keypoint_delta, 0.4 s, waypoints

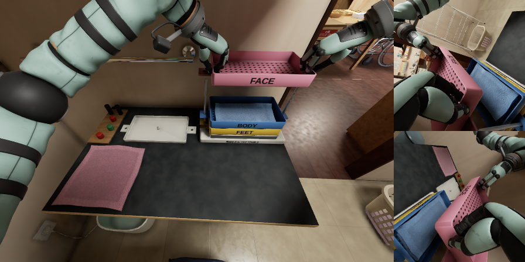R 291 186 365, 1 94 35, -100 -1 4, 0, tips 12 34 104, 18 43 105, 2 44 105. L 37 183 375, 0 94 35, -100 -1 5, 0, tips 13 -37 103, 18 -46 105, 2 -46 105. Base. Head 3 32. Camera 470, -1 75 66, 100 2 0

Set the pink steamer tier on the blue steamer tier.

R505500500502499501502499501t506534478i498476485m503487492 L505501501501499502501499502t504469480i498522487m502513493 B500500500 E500499
